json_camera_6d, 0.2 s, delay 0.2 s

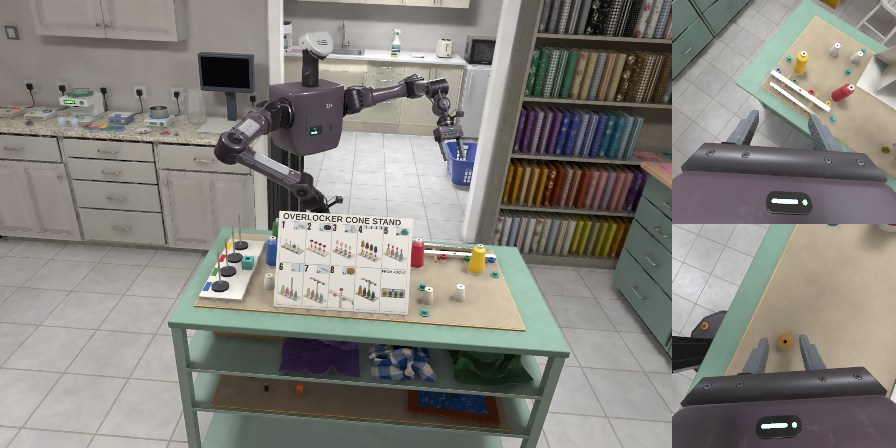R 1 53 1942, 42 69 60, 42 44 -80, 44. L 469 -269 1956, 23 97 -7, -89 18 -41, 71. Base. Camera 1808, 4 -89 -46
{"right": {"position": [0.001, 0.053, 1.942], "rotation": [0.805, -0.584, 0.105, 0.420, 0.435, -0.796], "gripper": 0.044}, "left": {"position": [0.469, -0.269, 1.956], "rotation": [0.387, -0.157, -0.908, -0.894, 0.177, -0.412], "gripper": 0.071}, "base": [0.000, 0.000, 0.000]}

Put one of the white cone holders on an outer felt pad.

{"right": {"position": [0.002, 0.048, 1.935], "rotation": [0.805, -0.585, 0.105, 0.421, 0.436, -0.796], "gripper": 0.051}, "left": {"position": [0.469, -0.269, 1.956], "rotation": [0.387, -0.156, -0.909, -0.894, 0.178, -0.412], "gripper": 0.071}, "base": [0.000, 0.000, 0.000]}
